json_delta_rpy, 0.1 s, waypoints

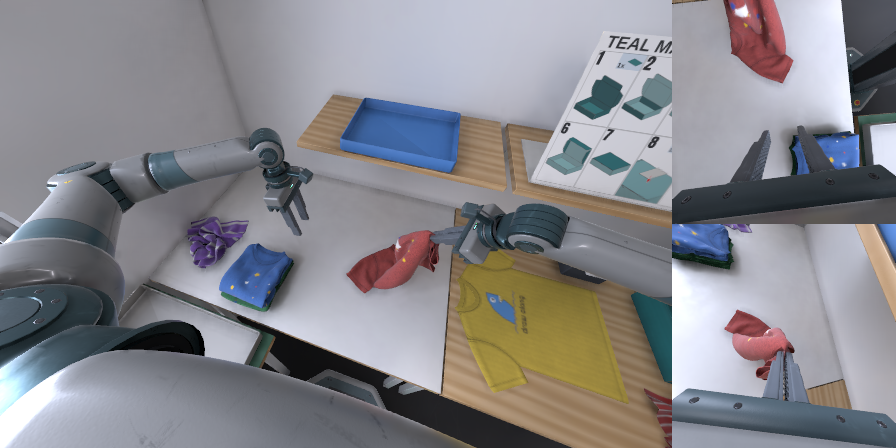R 573 -121 1043, 40 40 -83, 91 -31 29, 4. L 523 265 1011, 0 -20 -98, -100 -3 1, 50. Base. Head 18 52. Camera 127 24 1593, 58 19 -79, 31 -95 0

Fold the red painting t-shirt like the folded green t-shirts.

{"right": {"position": {"x": -9.9, "y": 14.3, "z": 18.4}, "rotation": {"roll": 2.5, "pitch": 2.1, "yaw": 2.4}, "grip": 0.00}, "left": {"position": {"x": -0.1, "y": 0.5, "z": 0.0}, "rotation": {"roll": -0.1, "pitch": -0.2, "yaw": -0.4}}, "head": {"pan": 0.1, "tilt": -0.2}}
